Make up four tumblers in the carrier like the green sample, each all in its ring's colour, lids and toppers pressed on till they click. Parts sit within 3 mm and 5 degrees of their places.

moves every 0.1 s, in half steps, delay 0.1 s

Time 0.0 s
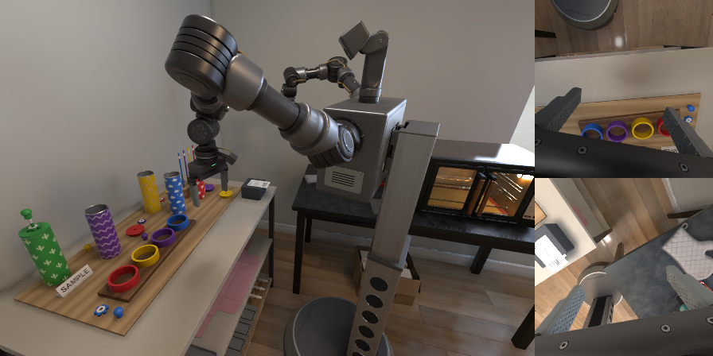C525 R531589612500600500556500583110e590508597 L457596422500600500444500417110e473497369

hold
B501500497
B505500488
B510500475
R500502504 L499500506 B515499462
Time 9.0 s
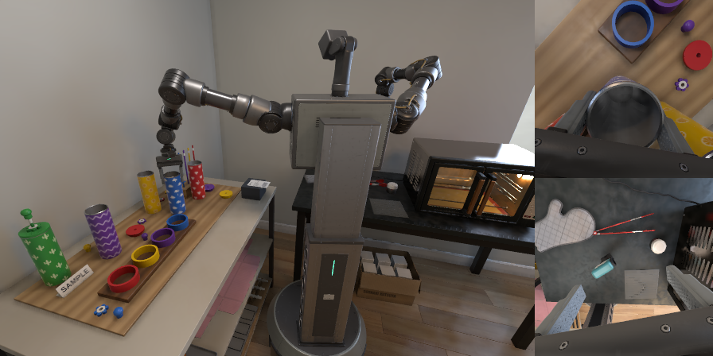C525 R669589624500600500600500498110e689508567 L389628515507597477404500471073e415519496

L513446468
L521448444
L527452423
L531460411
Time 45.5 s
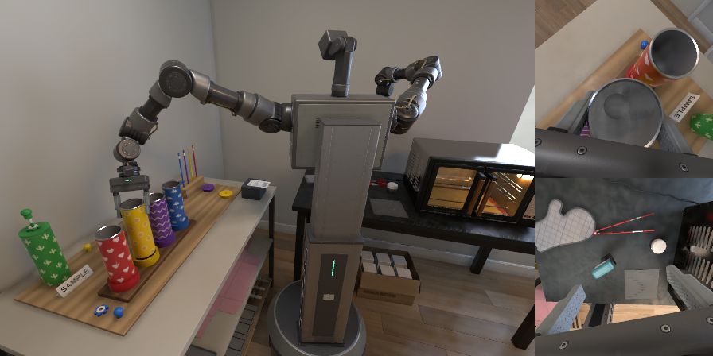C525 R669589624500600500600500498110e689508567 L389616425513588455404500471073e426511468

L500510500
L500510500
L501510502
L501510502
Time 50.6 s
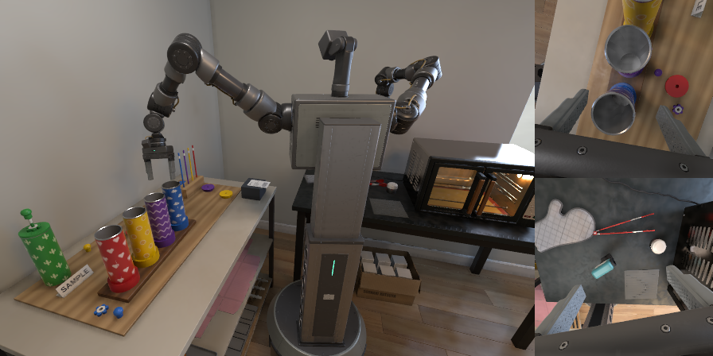C525 R669589624500600500600500498110e689508567 L396605476506596473404513525092e434492479

L544536602518534491500
L541550597516532492500
L538560592515530490500
L537564591515530490500
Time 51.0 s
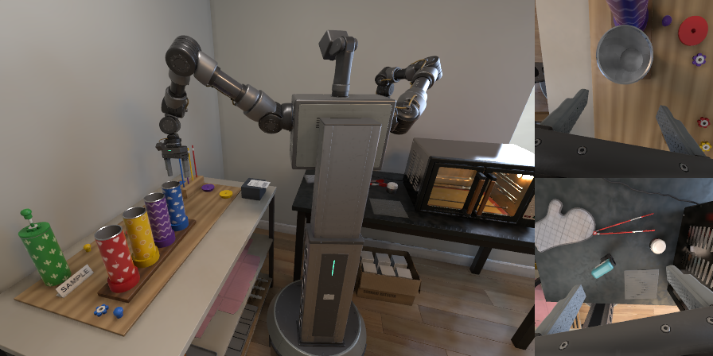C525 R669589624500600500600500498110e689508567 L405613497507598483414515549092e431494482

L539564591516530492500
L544562591515530493500
L547562588515530493500
L552564588515530493500
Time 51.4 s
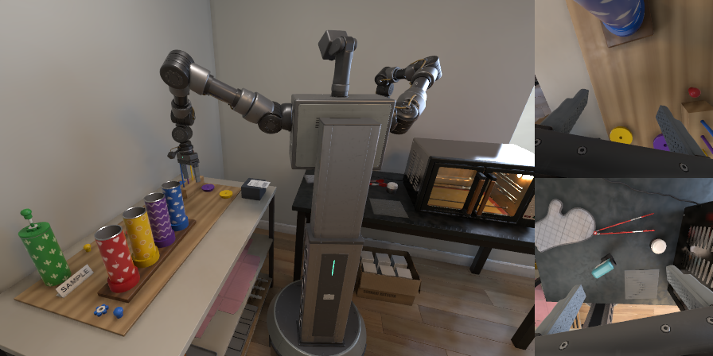C525 R669589624500600500600500498110e689508567 L414626516510599491427514568092e423505487

L555564586516530492500
L556562580513530491500
L560560578513530491500
L564560578515530493500
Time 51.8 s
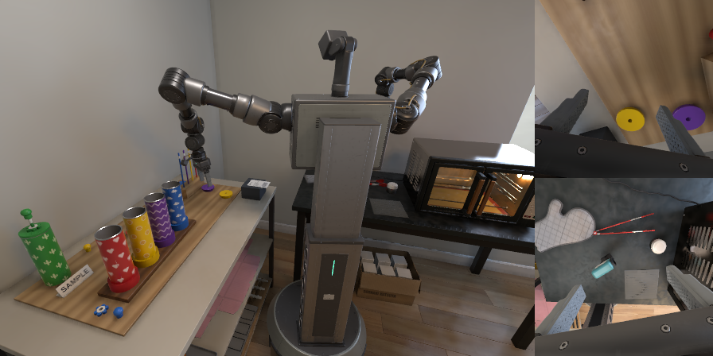C525 R669589624500600500600500498110e689508567 L425640533515599498445510583092e416519495

L566560577515528493500
L566560577515528493500
L559554569515526493500
L545540552511520495500
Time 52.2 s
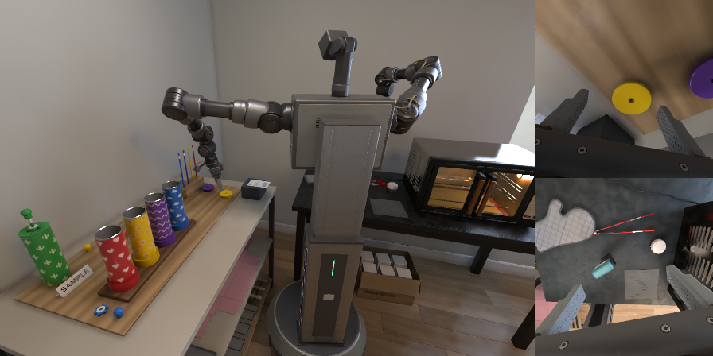C525 R669589624500600500600500498110e689508567 L438652549520598504463503593092e411537504

L531526533507512496500
L514512515503506498500
L505502504
hold
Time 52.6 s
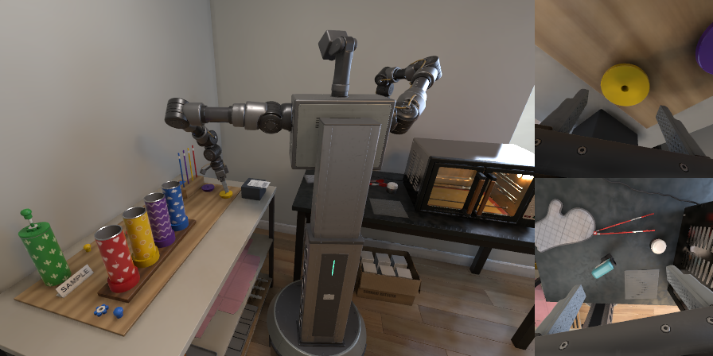C525 R669589624500600500600500498110e689508567 L444657555523597507471500596092e410547509

hold
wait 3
L499502498
hold
hold
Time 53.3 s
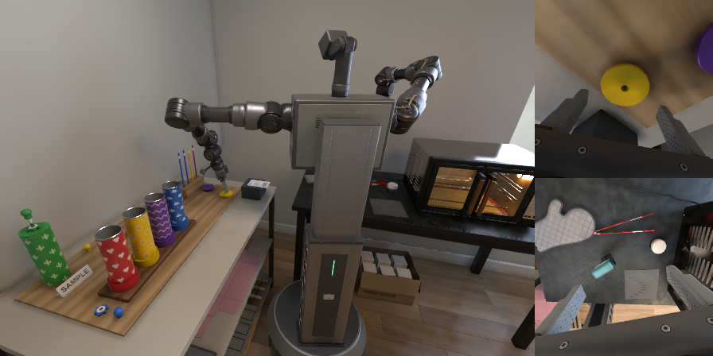C525 R669589624500600500600500498110e689508567 L443657555523597507471500596092e410547509

hold
L502516499
L502532499
L503538501
L500534500
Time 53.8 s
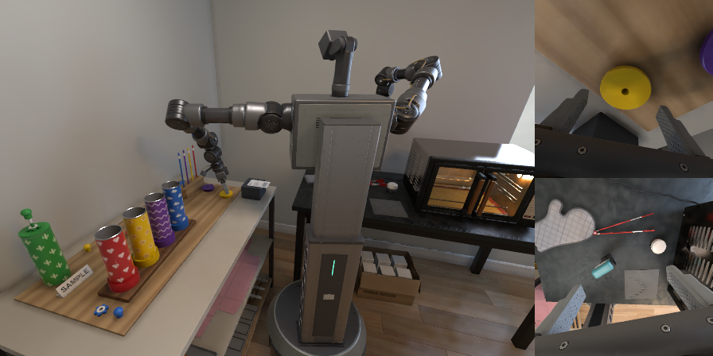C525 R669589624500600500600500498110e689508567 L444660555523597507471500596092e410549509

L500524500
L500514500
L502506499
hold
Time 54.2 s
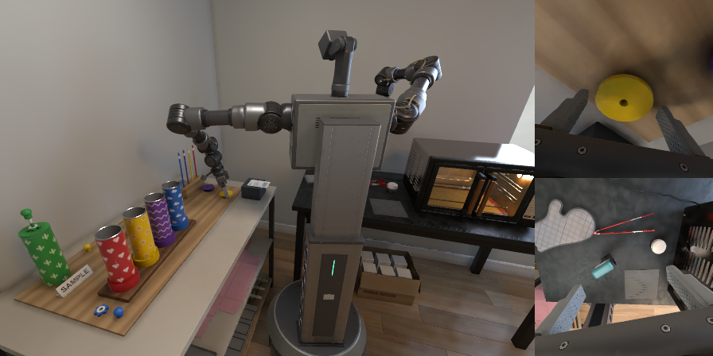C525 R669589624500600500600500498110e689508567 L444665555523597507471500596092e410553511

hold
L500500500500500500463
hold
hold
hold
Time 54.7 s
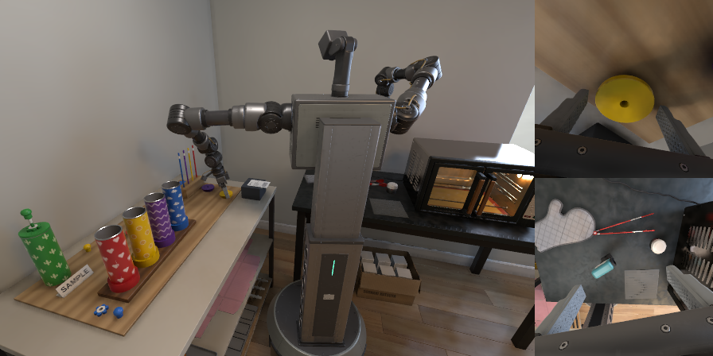C525 R669589624500600500600500498110e689508567 L444666555523597507471500596090e410553511

hold
hold
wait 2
L500476500
L500454496
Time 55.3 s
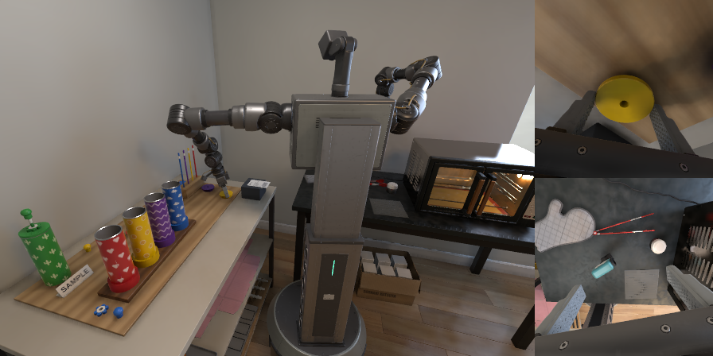C525 R669589624500600500600500498110e689508567 L444666555523597507471500596075e410553511

L498444475
L496446450
L493446426
L491442408500500500500
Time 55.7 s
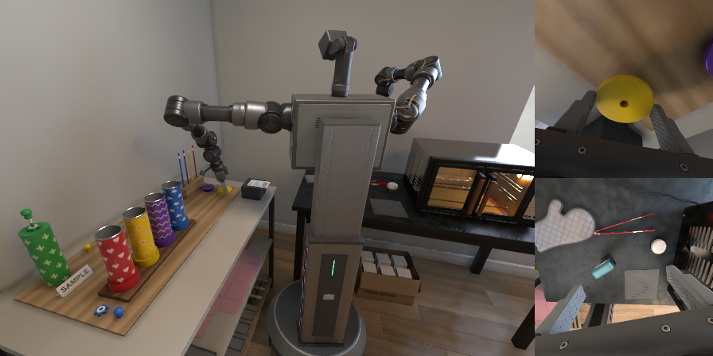C525 R669589624500600500600500498110e689508567 L443656550523597507471500596075e410542507

L490440399e522398450
L490440399e528402444
L488440400
L483440399
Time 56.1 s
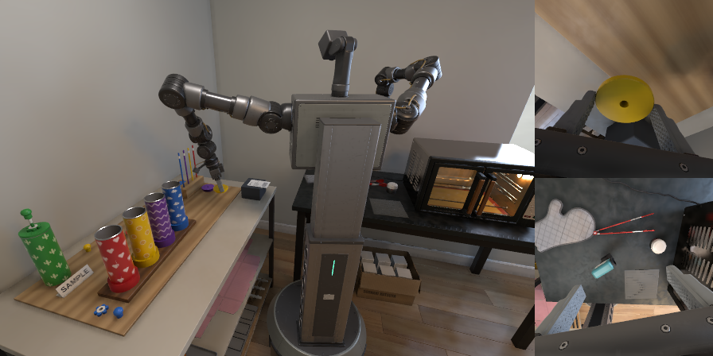C525 R669589624500600500600500498110e689508567 L441644531522597507471500596075e415522497

L478440400
L476440404
L472440404
L467440405
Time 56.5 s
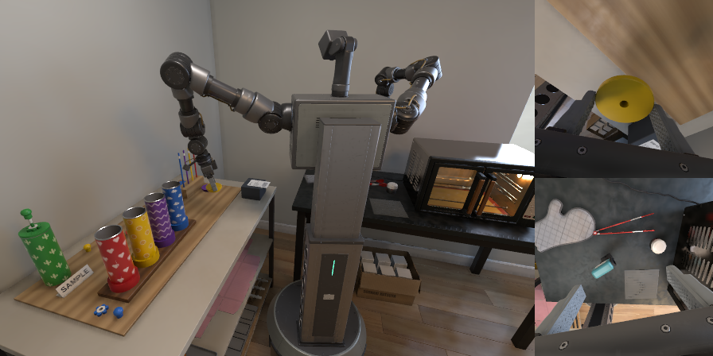C525 R669589624500600500600500498110e689508567 L437632510523597507471500596075e424503486

L464440407
L462440408
L461440409
L461440409
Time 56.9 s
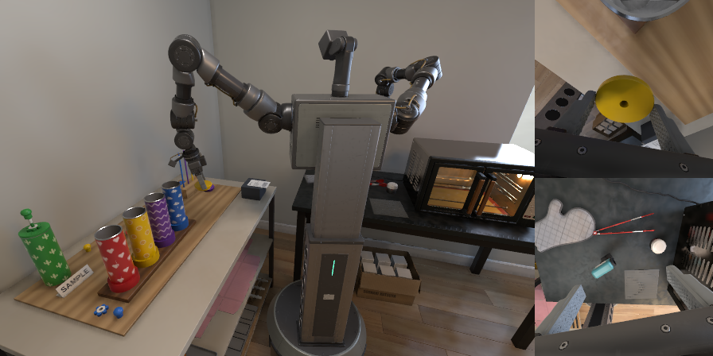C525 R669589624500600500600500498110e689508567 L430619491523597507471500596075e436491477

L459440407
L458446406e528478492
L455462400
L450480399
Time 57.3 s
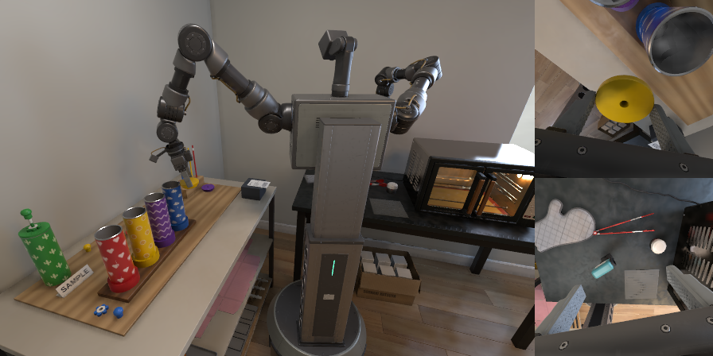C525 R669589624500600500600500498110e689508567 L422607472523597507471500596075e444484473

L440494403
L430500405
L424502408
L422502412
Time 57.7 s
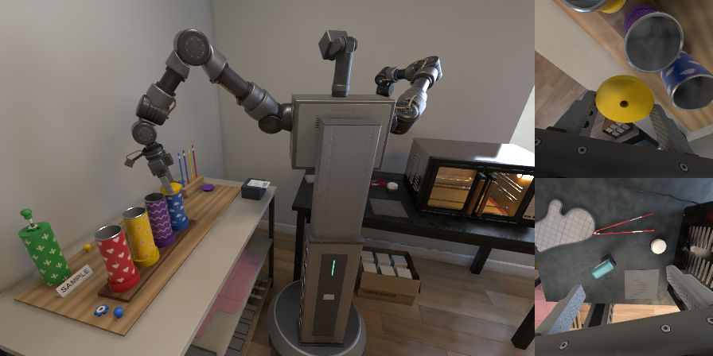C525 R669589624500600500600500498110e689508567 L410604452523597508471499596075e441490468

L424502415
L429502419
L443502434
L458504453
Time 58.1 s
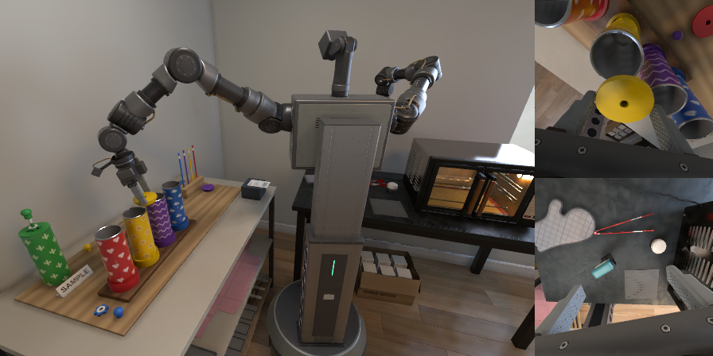C525 R669589624500600500600500498110e689508567 L395604434523597508471500596075e434503462

L479504478
hold
L501500502
hold
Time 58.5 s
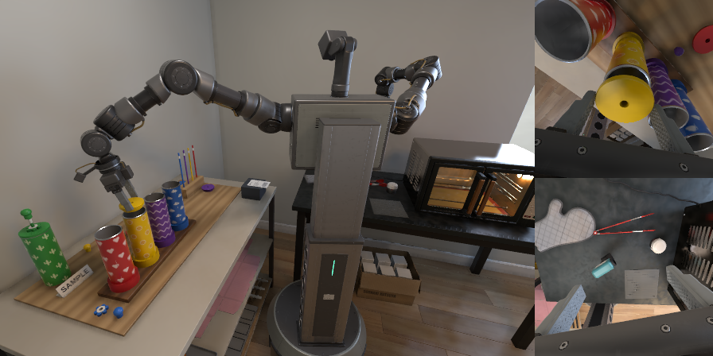C525 R669588624500600500600500498110e689508567 L389605428523597507471500596075e432509460

hold
hold
hold
hold
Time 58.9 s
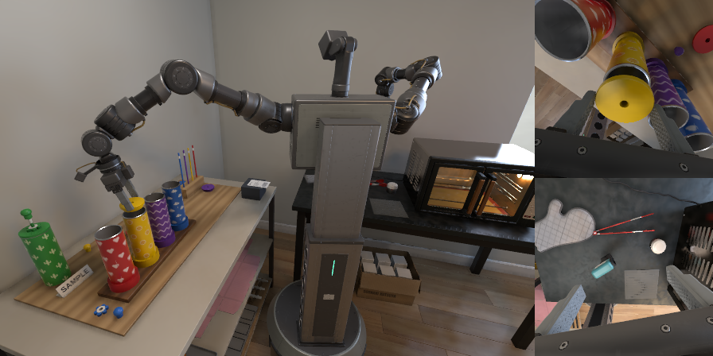C525 R669589624500600500600500498110e689508567 L390605428523597507471500596075e432509460

L498510501
L496518500
L496520500
L499516498
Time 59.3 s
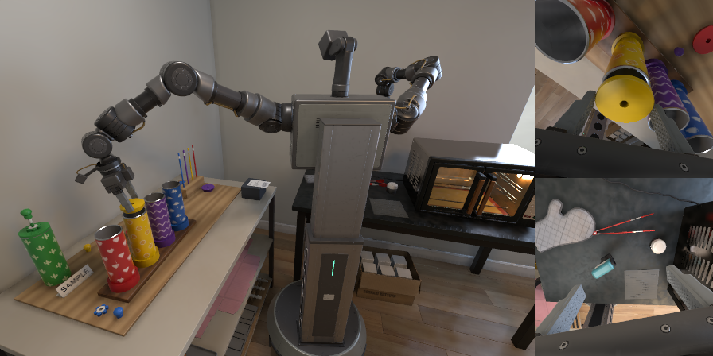C525 R669589624500600500600500498110e689508567 L389607428523597507471500596075e431511459

L499514498
L502512499
L502512499
L501514502
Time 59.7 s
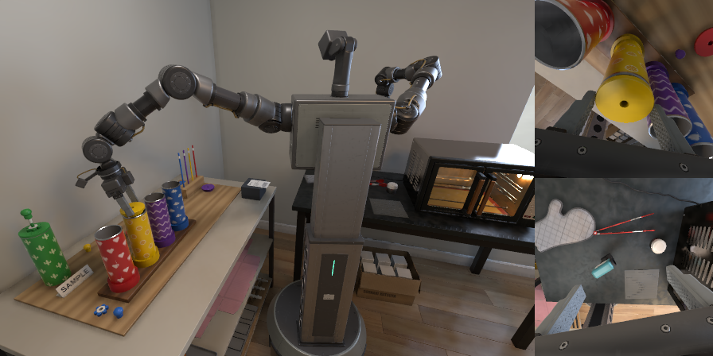C525 R669589624500600500600500498110e689508567 L389610428523597507471500596075e430513459

L498518501
L497520499
L499520498
L499524498
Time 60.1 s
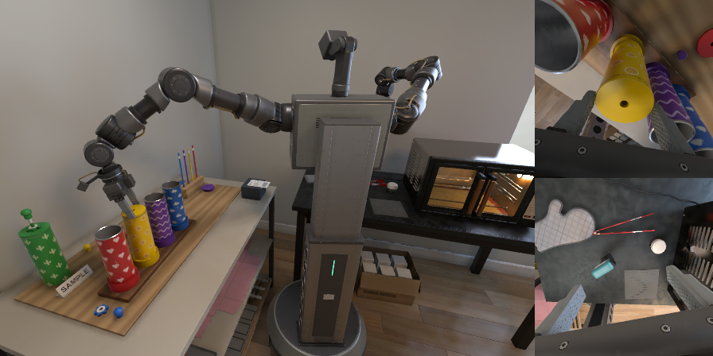C525 R669589624500600500600500498110e689508567 L389613428523597507471500596075e429515458

hold
L496526498
hold
hold
